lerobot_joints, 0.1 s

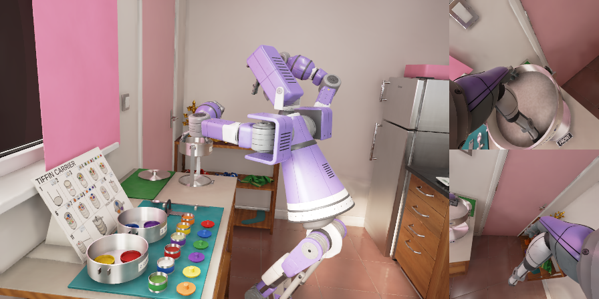R joints 19 123 33 89 115 -77 17, 464 -370 480, 0 0 -100, 100 0 0, 96, tips 15 -12 123, 21 106 124, 4 106 125, -13 107 122. L joints 114 9 -82 77 53 -98 89, 602 -13 204, -5 -3 -100, -90 -44 5, 96, tips 15 19 117, 21 -129 107, 4 -130 109, -12 -130 104. Torso joints 445. Base. Camera -616 1222 623, 62 -74 -24, -76 -65 6
{"right_j1.pos": 18.6, "right_j2.pos": 123.4, "right_j3.pos": 33.2, "right_j4.pos": 89.3, "right_j5.pos": 114.6, "right_j6.pos": -76.6, "right_j7.pos": 17.4, "right_grip.pos": 100, "right_thumb_x.pos": 14.9, "right_thumb_y.pos": -12.0, "right_thumb_z.pos": 123.1, "right_index_x.pos": 21.1, "right_index_y.pos": 105.6, "right_index_z.pos": 124.2, "right_middle_x.pos": 3.9, "right_middle_y.pos": 106.3, "right_middle_z.pos": 125.3, "right_ring_x.pos": -12.6, "right_ring_y.pos": 106.7, "right_ring_z.pos": 121.6, "left_j1.pos": 113.7, "left_j2.pos": 9.1, "left_j3.pos": -82.1, "left_j4.pos": 76.6, "left_j5.pos": 53.3, "left_j6.pos": -97.8, "left_j7.pos": 88.6, "left_grip.pos": 100, "left_thumb_x.pos": 14.7, "left_thumb_y.pos": 19.3, "left_thumb_z.pos": 117.2, "left_index_x.pos": 21.2, "left_index_y.pos": -129.5, "left_index_z.pos": 106.6, "left_middle_x.pos": 3.9, "left_middle_y.pos": -129.8, "left_middle_z.pos": 109.1, "left_ring_x.pos": -12.2, "left_ring_y.pos": -130.2, "left_ring_z.pos": 104.5, "t1.pos": 444.5, "forward.pos": 0.0, "left.pos": 0.0, "turn_left.pos": 0.0}

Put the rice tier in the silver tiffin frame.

{"right_j1.pos": 18.7, "right_j2.pos": 123.3, "right_j3.pos": 33.1, "right_j4.pos": 89.4, "right_j5.pos": 114.6, "right_j6.pos": -76.6, "right_j7.pos": 17.4, "right_grip.pos": 100, "right_thumb_x.pos": 14.9, "right_thumb_y.pos": -12.0, "right_thumb_z.pos": 123.1, "right_index_x.pos": 21.1, "right_index_y.pos": 105.6, "right_index_z.pos": 124.3, "right_middle_x.pos": 3.9, "right_middle_y.pos": 106.3, "right_middle_z.pos": 125.3, "right_ring_x.pos": -12.6, "right_ring_y.pos": 106.7, "right_ring_z.pos": 121.6, "left_j1.pos": 110.7, "left_j2.pos": 9.3, "left_j3.pos": -83.3, "left_j4.pos": 77.2, "left_j5.pos": 50.8, "left_j6.pos": -96.0, "left_j7.pos": 89.9, "left_grip.pos": 100, "left_thumb_x.pos": 25.7, "left_thumb_y.pos": 56.8, "left_thumb_z.pos": 79.6, "left_index_x.pos": 21.1, "left_index_y.pos": -129.5, "left_index_z.pos": 106.5, "left_middle_x.pos": 2.7, "left_middle_y.pos": -153.4, "left_middle_z.pos": 87.7, "left_ring_x.pos": -17.2, "left_ring_y.pos": -148.9, "left_ring_z.pos": 86.3, "t1.pos": 444.7, "forward.pos": 0.0, "left.pos": 0.1, "turn_left.pos": 0.0}
